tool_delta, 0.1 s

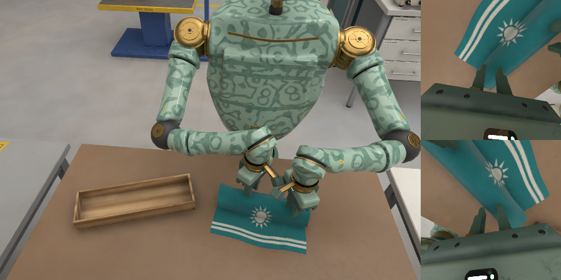R 129 753 532, 1 100 1, -66 1 -75, 24. L 240 747 461, -1 100 1, -25 -1 97, 22. Base. Camera 1627, 0 71 70, 100 0 0

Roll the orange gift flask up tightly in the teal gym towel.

R517531503501500500500 L498503495500500500503
